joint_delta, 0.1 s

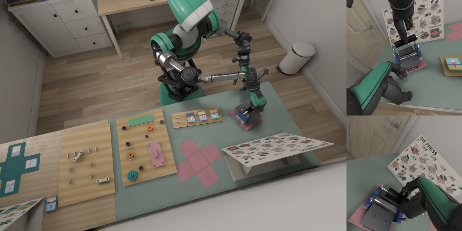R joints 101 2 -59 48 40 -83 43, 727 -13 148, 4 0 -100, 100 -9 4, 24, tips 15 26 124, 24 64 126, 6 65 125, -10 43 56, -22 42 51. L joints 75 37 -49 112 52 -88 64, 555 58 106, -1 -31 -95, -100 0 1, 43, tips 15 -17 125, 24 -76 125, 6 -76 126, -10 -40 66, -21 -39 59. Torso joints 174. Base. Camera 823 -655 1021, -36 24 -90, 61 79 -4

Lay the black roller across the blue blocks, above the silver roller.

R472498491522484507527486t503531489i498483494m499486494r500500500l500500500 L500500500502500500501499t500500500i500500501r500500500l500500500 B500500500
